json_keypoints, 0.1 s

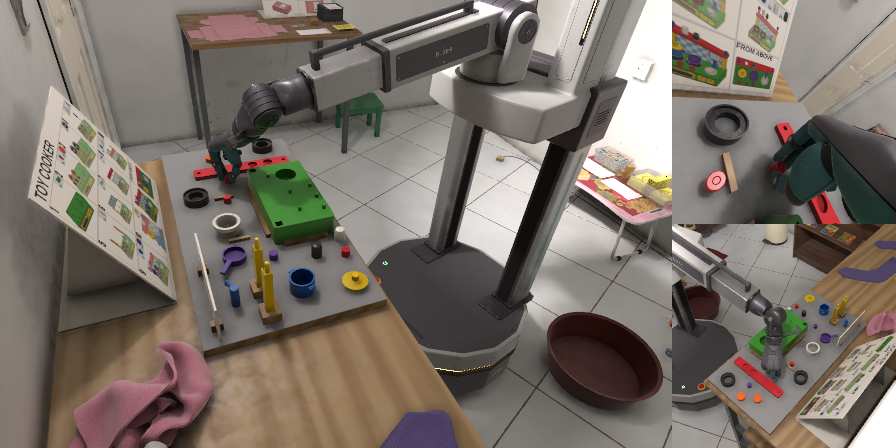R 714 -186 881, 0 0 -100, 38 -92 0, 10, tips 15 33 122, 23 59 122, 6 58 122, -8 29 71, -16 30 61. Base. Camera 1080 712 1473, -49 -62 -61, -81 59 4
{"arm": {"points": [714.4, -186.3, 1001.4, 708.1, -172.4, 881.5, 719.6, -200.3, 881.4], "thumb": [14.9, 33.2, 121.7], "index": [23.4, 58.6, 122.0], "middle": [6.0, 58.2, 122.5], "ring": [-8.2, 29.2, 71.0], "little": [-16.2, 30.0, 61.4]}, "base": [0.0, 0.0, 0.000]}

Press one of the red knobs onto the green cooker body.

{"arm": {"points": [705.7, -173.8, 1035.5, 701.3, -164.6, 915.5, 708.9, -183.1, 915.4], "thumb": [16.0, 45.2, 117.6], "index": [22.9, 52.0, 120.2], "middle": [5.4, 51.8, 119.8], "ring": [-8.2, 28.2, 67.1], "little": [-15.5, 29.8, 60.0]}}
